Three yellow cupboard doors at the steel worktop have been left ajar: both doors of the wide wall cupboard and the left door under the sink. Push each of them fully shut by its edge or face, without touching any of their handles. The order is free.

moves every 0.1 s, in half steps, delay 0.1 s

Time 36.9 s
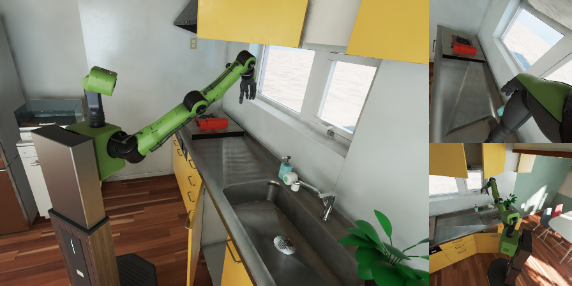C526 R543571534500600500545500589096t515488623i521606624m504606625r487607622e484569494

hold
R507502498501502498500
R516504495502508494500
R531506490501516490500
R543510481503522486500
R548506470506526483500
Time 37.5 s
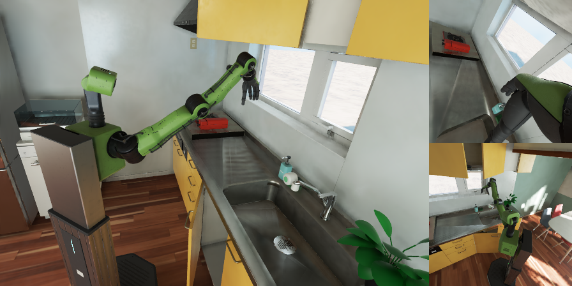C526 R548572533505600501552496585096t515488623i521606624m504606625r487607622e486573496

R543496460507528479500
R531486453508528475500
R520478448510528476500
R511470443512526477500
R505464436513524475500
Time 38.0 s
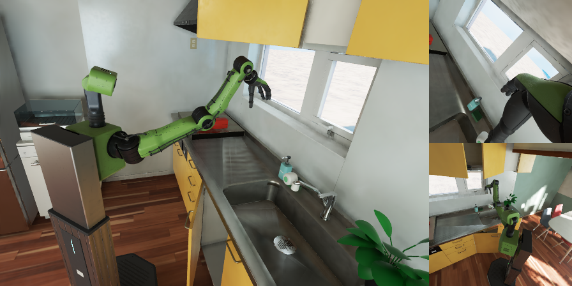C526 R558569521526596505569477568096t515488623i521606624m504606625r487607622e493587497

R494456430513524475500
R485450425515522475500
R479446421517522474500
R471442418517520474500
R465442418517518474500
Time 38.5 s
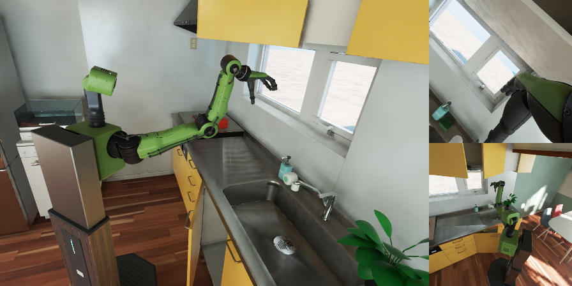C526 R557557504548587510574454550096t515488623i521606624m504606625r487607622e497594491

R460440419517516474500
R455438423517512474500
R449438426517510474500
R445436432515508474500
R440436439515504474500
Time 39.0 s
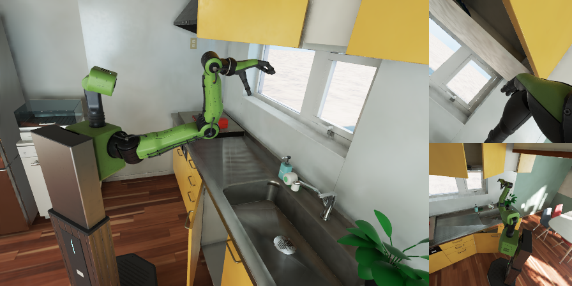C526 R546538481571569516563428529096t515488623i521606624m504606625r487607622e498591484

R435430455515498474500
R431426472515492475500
R430422495512486479500
R433422517509480480500
R435424537505478485500
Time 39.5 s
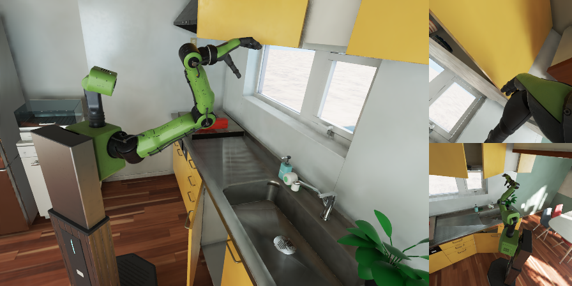C526 R528517473582549529544413522096t515488623i521606624m504606625r487607622e493579484

R439428549500476487500
R447434556496474492500
R458442560494476498500
R481458557494478504500
R506474551495484509500
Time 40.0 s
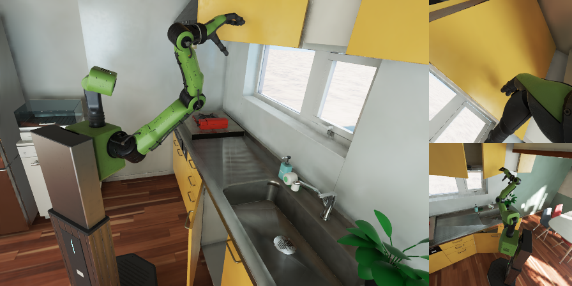C526 R515500488577544547531411532096t515488623i521606624m504606625r487607622e480563490

R525486544494488511500
R532492543494490511500
R538492545494492511500
R551496555494492511500
R560498559497494509500
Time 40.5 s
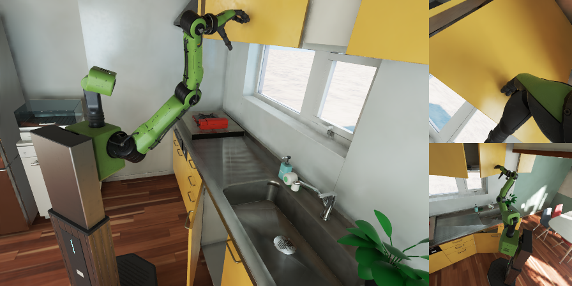C526 R522497500567554552537416540096t515488623i521605625m504606625r487607622e476558490

R567498559499496508500
R562498547502498505500
R550498534
R537496521504500499500
R529498514
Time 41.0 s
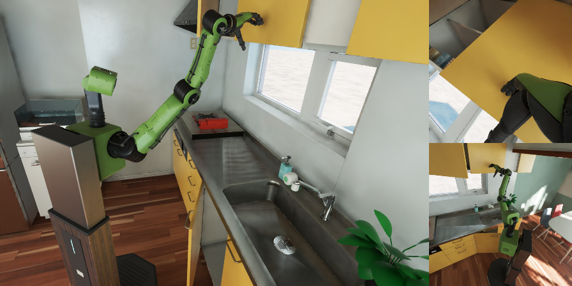C526 R536498512562558553540418542096t515488623i521606624m504606625r487607622e474556487

R523498512
R520498511503502499500
R513498506
R505500504502500501500
hold
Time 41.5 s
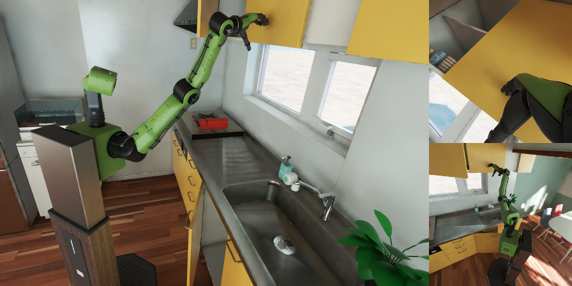C526 R542497515562556554540417540096t515488623i521606624m504606625r487607622e474556485

hold
hold
R496500501
R484498505497498501500
R466496512493494502500
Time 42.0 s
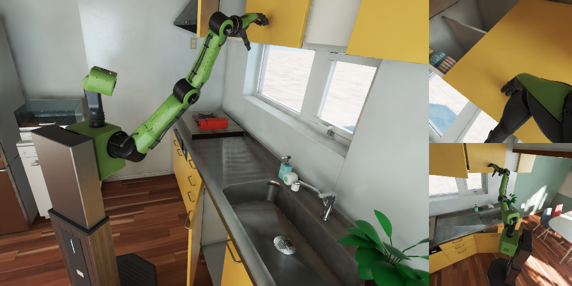C526 R541497515562556555540417539096t515488623i521606624m504606625r487607622e474556485

R439494517489488502500
R416494524486486504500
R400492531484484503500
R398492537484484503500
R398490539485484501500
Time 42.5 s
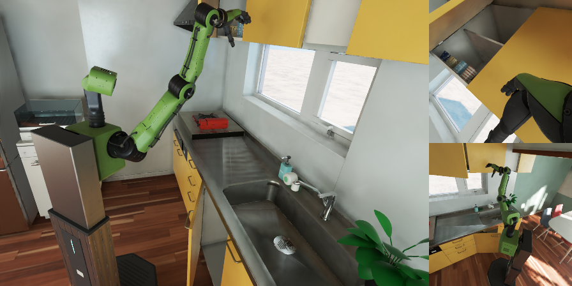C526 R522496521554564555537424553096t515488623i521606624m504606625r487607622e469552489

R400490538485484499500
R398490537486486497500
R398488539487486495500
R398488543487486495500
R400490546487486494500
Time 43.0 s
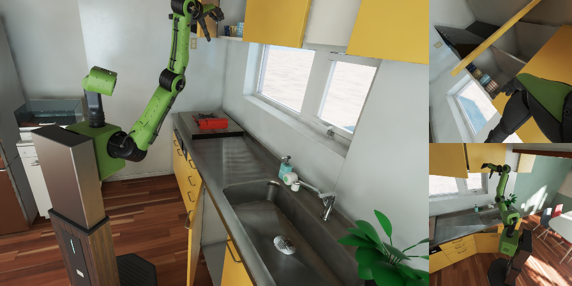C526 R494494531549570553527431567096t515488623i521606624m504606625r487607622e458547496

R400490550489488490500
R403492555489488488500
R410494566490488486500
R419498576491488482500
R440502589492488480500
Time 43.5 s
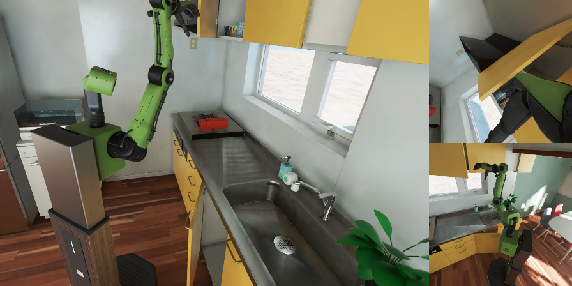C526 R469492546551569551511436576096t515488623i521606624m504606625r487607622e445545504

R462508599494490481500
R485514605496492482500
R505518601496492480500
R528514577498496480500
R543510547501500484500
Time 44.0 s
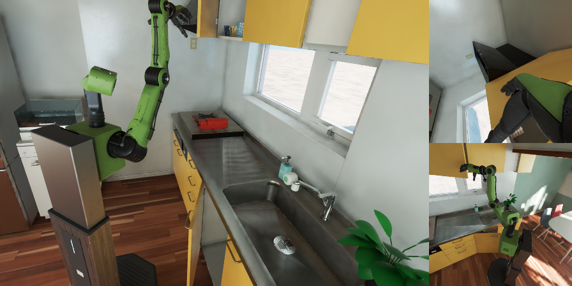C526 R464495572559562552493440580096t515488623i521606624m504606625r487607622e438548514

R550504515502502488500
R552500497503504491500
R554500491504504495500
R556500490503506497500
R572502489504508499500
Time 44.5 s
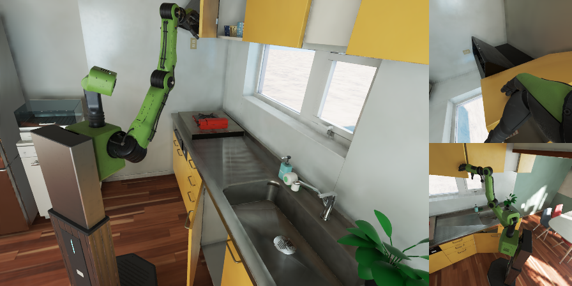C526 R478495575565555552490439578096t515488623i521606624m504606625r488607621e444552517

R584504491508508501500
R589506494509510503500
R587506498512510502500
R583506505513510500500
R579506510515510501500
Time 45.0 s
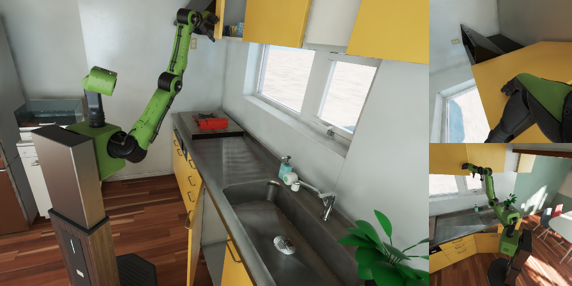C526 R500496573569552550497433574096t515488623i521606624m504606625r488607622e452554514

R571506514513508500500
R562506515513506498500
R550504513513506498500
R542504514511506498500
R533502514510504497500
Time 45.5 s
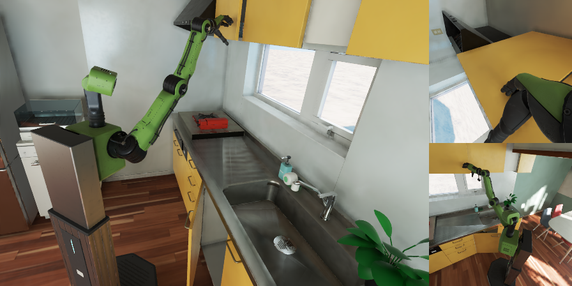C526 R516498577572547552501425566096t515488623i521606624m504606625r488607622e459556512

R530504512508504496500
R526502511508504496500
R522502510507502498500
R513502506504502499500
R502500501
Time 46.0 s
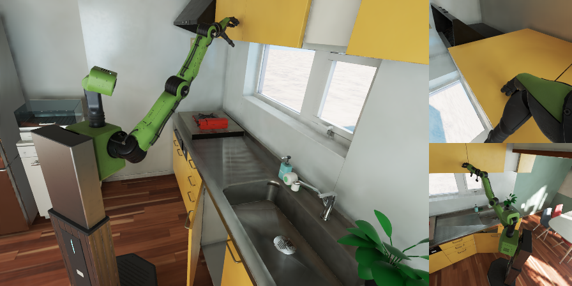C526 R525498580575541553501420560096t515488623i521606624m504606625r488607622e461558512

hold
hold
hold
hold
R485502499501498504500
R467508497498496512500
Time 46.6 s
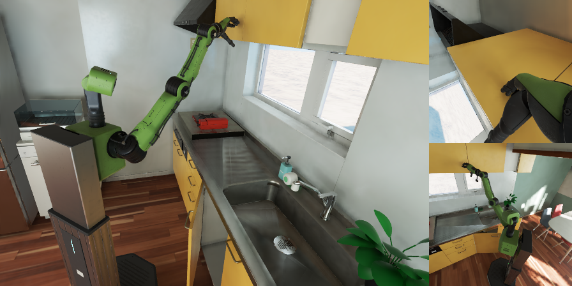C526 R525498580575540553501420560096t515488623i521606624m504606625r488607622e461558512

R445526494497494520500
R430550493495494528500
R435584499493494533500
R446608505490498535500
R455624508492500531500
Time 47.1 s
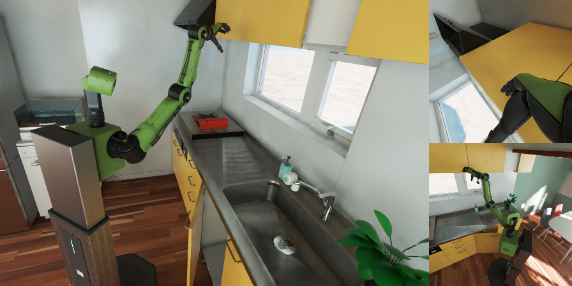C526 R510509579563556554514423562096t515488623i521606624m504606625r488607622e463570523

R463628510493500527500
R468630512492502523500
R471630511494502519500
R473634510494502517500
R476636509495502515500
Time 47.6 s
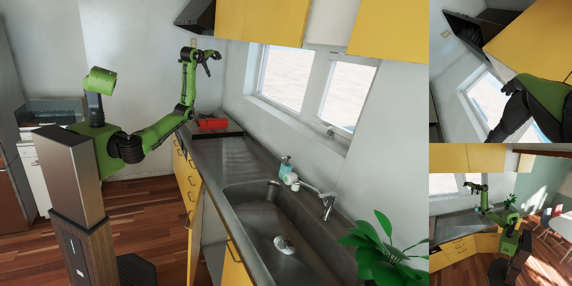C526 R500540581550570551530431566096t515488623i521606624m504606625r488607622e467597535

R478634507495502513500
R477634507496500511500
R477634505497500509500
R478634503497500508500
R478634501498500506500
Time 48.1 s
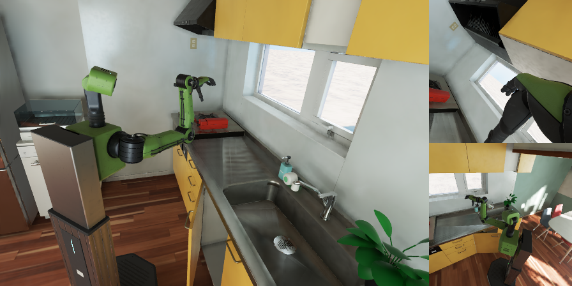C526 R493580583542577549538437567096t515488623i521606624m504606625r488607622e467630537

R477632499498498506500
R477632494
R477632492498498506500
R478632490496498505500
R478632490497496503500
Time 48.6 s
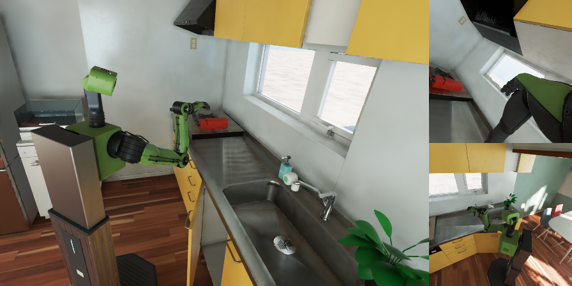C526 R487616582538579548540439568096t515488623i521606624m504606625r488607622e461663527

R477632488497496501500
R476632483497496503500
R475632481497496503500
R476630479497494503500
R474630476497494501500
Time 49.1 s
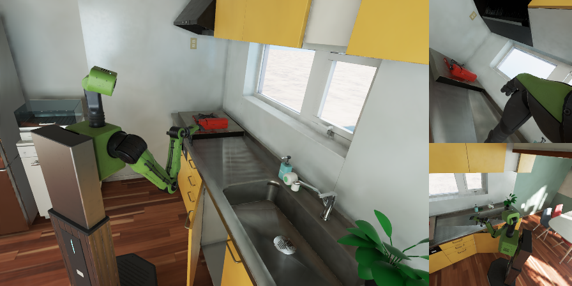C526 R481651577534581548539442571096t515488623i521606624m504606625r488607622e448690502

R475630474496494501500
R476632473496494501500
R474630470496494501500
R475630468496494501500
R476628466496496501500
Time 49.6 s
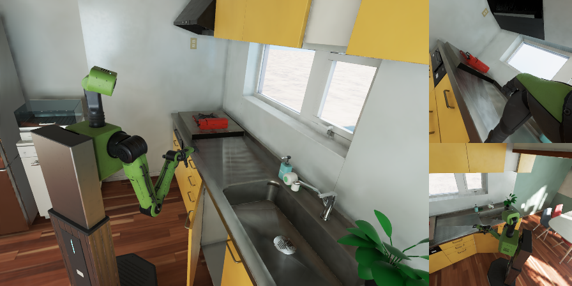C526 R474686570531583547536444575096t515488623i521606624m504606625r488607622e432702472

R475628462496496501500
R476628460496496499500
R476626458497496497500
R477626456497496497500
R480624455495496496500
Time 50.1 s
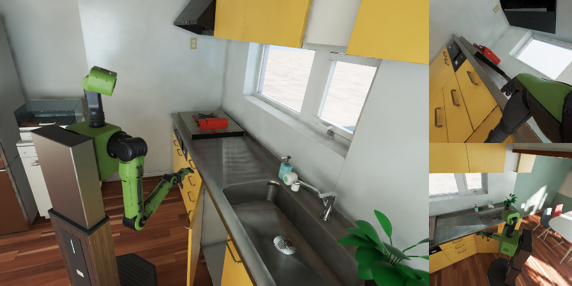C526 R468721560530584545532447579096t515488623i521606624m504606625r488607622e419701451

R481624451495496496500
R483624450493496496500
R485622446493496496500
R492620444492496493500
R499620441492496493500
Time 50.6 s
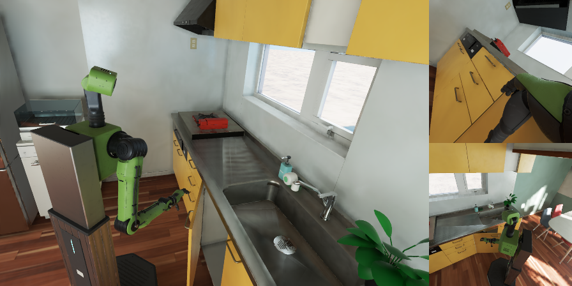C526 R463754546532585542527450582096t515488623i521606624m504606625r488607622e414699444

R513616437491496490500
R527610435489496488500
R542592440490496486500
R550572447492498487500
R555544464496498486500
